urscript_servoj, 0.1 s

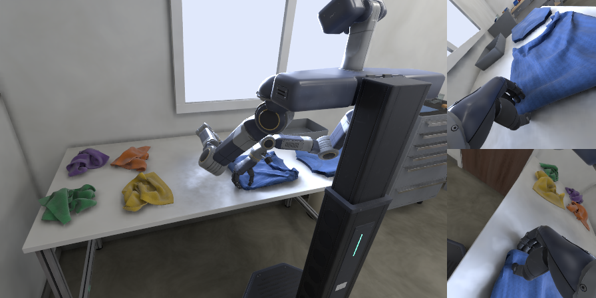R joints -8 34 -68 83 34 -65 -6, 305 178 818, -2 -10 -99, 15 98 -10, 32, tips 15 21 124, 21 68 125, 4 67 125, -12 68 122, -28 72 109. L joints 41 45 -61 58 81 -76 -82, 526 172 821, 2 -11 -99, -14 98 -11, 32, tips 15 -23 124, 21 -71 126, 4 -69 125, -13 -68 122, -28 -69 109. Torso joints 623. Base. Camera -542 622 1491, 83 -33 -46, -35 -94 4
servoj([-0.1438, 0.5906, -1.1892, 1.4400, 0.5997, -1.1283, -0.1046]) # right
rq_move(170) # right
set_thumb([0.015, 0.021, 0.124]) # right
set_index([0.021, 0.068, 0.125]) # right
set_middle([0.004, 0.067, 0.125]) # right
set_ring([-0.012, 0.068, 0.122]) # right
set_little([-0.028, 0.072, 0.109]) # right
servoj([0.7159, 0.7815, -1.0625, 1.0200, 1.4099, -1.3243, -1.4255]) # left
rq_move(170) # left
set_thumb([0.015, -0.023, 0.124]) # left
set_index([0.021, -0.071, 0.126]) # left
set_middle([0.004, -0.069, 0.125]) # left
set_ring([-0.013, -0.068, 0.122]) # left
set_little([-0.028, -0.069, 0.109]) # left
set_torso([0.623])
set_base([0.000, 0.000, 0.0000])

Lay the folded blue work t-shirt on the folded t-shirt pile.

servoj([-0.1285, 0.5769, -1.1947, 1.4443, 0.5955, -1.1230, -0.1148]) # right
rq_move(191) # right
set_thumb([0.015, 0.025, 0.124]) # right
set_index([0.021, 0.063, 0.125]) # right
set_middle([0.004, 0.062, 0.125]) # right
set_ring([-0.012, 0.063, 0.122]) # right
set_little([-0.028, 0.067, 0.109]) # right
servoj([0.7098, 0.7801, -1.0647, 1.0165, 1.4021, -1.3178, -1.4223]) # left
rq_move(195) # left
set_thumb([0.015, -0.027, 0.124]) # left
set_index([0.021, -0.064, 0.126]) # left
set_middle([0.004, -0.064, 0.125]) # left
set_ring([-0.013, -0.062, 0.122]) # left
set_little([-0.028, -0.064, 0.109]) # left
set_base([0.000, 0.000, -0.0002])
